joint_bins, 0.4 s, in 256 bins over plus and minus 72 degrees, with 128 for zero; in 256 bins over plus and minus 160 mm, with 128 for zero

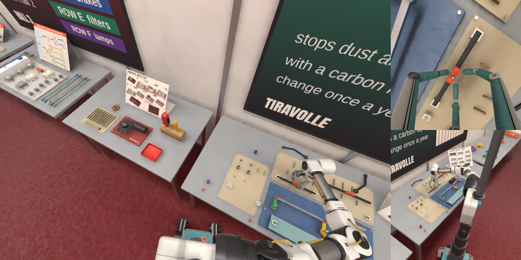R joints 28 67 -42 80 71 -76 26, 474 -615 24, 0 0 -100, 94 -35 -1, 40, tips 0 -26 199, 23 13 199, -22 13 199. Torso joints 477. Base. Camera 47 -3 1180, 55 8 -83, 13 -99 -1

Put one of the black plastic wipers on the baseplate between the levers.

128 128 128 128 128 128 128 56 128 129 128 126 128 128 129 127 128 128 128 128 128
